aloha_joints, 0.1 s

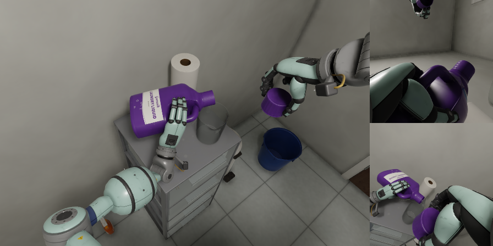R joints 110 16 -75 98 83 -84 51, 494 73 438, 0 0 -100, 83 55 0, 51, tips 16 11 125, 24 77 125, 7 76 126, -10 44 55. L joints 34 56 -66 96 -96 -68 125, 615 308 212, 99 11 7, 3 29 -96, 70, tips 41 -3 122, 16 -89 126, 2 -85 125, -12 -80 122. Torso joints 501. Camera 102 260 838, 59 2 -81, 13 -99 6
[0.589, 0.972, -1.158, 1.677, -1.674, -1.188, 2.180, 0.72, 0.041, -0.003, 0.122, 0.016, -0.089, 0.126, 0.002, -0.085, 0.125, -0.012, -0.080, 0.122, 1.924, 0.276, -1.301, 1.708, 1.447, -1.471, 0.897, 0.53, 0.016, 0.011, 0.125, 0.024, 0.077, 0.125, 0.007, 0.076, 0.126, -0.010, 0.044, 0.055, 0.501]

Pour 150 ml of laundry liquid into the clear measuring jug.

[0.595, 0.986, -1.158, 1.690, -1.682, -1.173, 2.161, 0.57, 0.023, -0.055, 0.112, 0.020, -0.063, 0.123, 0.005, -0.070, 0.122, -0.012, -0.082, 0.122, 1.925, 0.279, -1.300, 1.714, 1.448, -1.472, 0.900, 0.38, 0.017, 0.024, 0.123, 0.024, 0.072, 0.125, 0.007, 0.069, 0.124, -0.010, 0.044, 0.055, 0.501]
